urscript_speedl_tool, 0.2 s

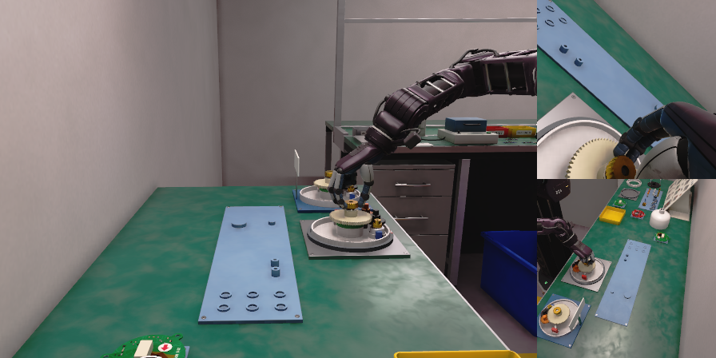R 160 255 823, 1 100 0, -100 1 0, 21, tips 11 23 104, 20 55 105, 6 58 106, -8 33 49, -18 34 44. Base. Camera 332, 0 24 97, 100 1 0

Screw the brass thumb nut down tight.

speedl(in_tool([0.000, 0.002, -0.002, -0.04, 0.00, 1.19]), a=5)
rq_move(235)
set_thumb([-0.009, -0.026, 0.008])
set_index([0.000, 0.007, 0.004])
set_middle([0.001, 0.025, 0.012])
set_ring([0.000, 0.000, 0.000])
set_little([0.000, 0.000, 0.000])
set_base([0.000, 0.000, 0.00])
